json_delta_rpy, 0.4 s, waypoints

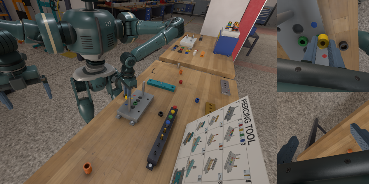R 340 -344 206, -1 -1 -100, -1 100 -1, 110. L 338 60 78, 0 -1 -100, -100 -3 0, 23. Base. Camera 853 -228 549, -65 46 -61, 54 84 6

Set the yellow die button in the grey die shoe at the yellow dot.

{"right": {"position": {"x": -0.1, "y": 0.0, "z": 0.5}, "rotation": {"roll": -0.1, "pitch": 0.0, "yaw": 0.0}}, "left": {"position": {"x": 27.7, "y": 55.1, "z": -10.1}, "rotation": {"roll": 0.7, "pitch": -0.1, "yaw": 12.6}, "grip": 0.12}, "base": {"forward": -0.2, "left": 0.1, "turn_left": 0.0}}
